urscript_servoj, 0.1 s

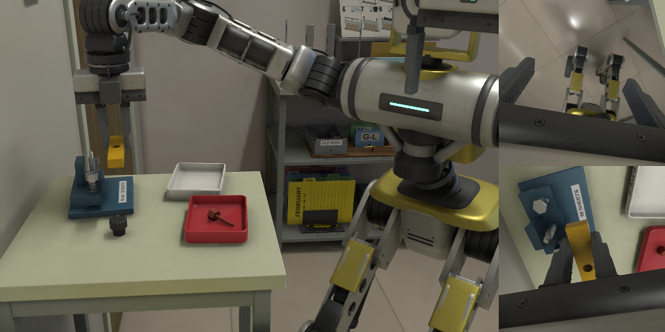R joints 130 49 -122 75 -66 96 -31, 490 -355 114, 0 0 -100, -78 63 0, 23. L joints 154 31 -119 88 -39 103 -132, 369 164 263, 0 0 -100, 0 -100 0, 110. Torso joints 225. Base. Camera 997 357 418, -71 -59 -38, -64 77 0
servoj([2.2679, 0.8585, -2.1333, 1.3130, -1.1476, 1.6801, -0.5444]) # right
rq_move(201) # right
servoj([2.6898, 0.5445, -2.0817, 1.5286, -0.6746, 1.7969, -2.3040]) # left
rq_move(0) # left
set_torso([0.225])
set_base([0.000, 0.000, 0.0000])

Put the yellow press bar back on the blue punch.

servoj([2.2580, 0.8586, -2.1260, 1.1407, -1.1781, 1.7451, -0.7095]) # right
rq_move(214) # right
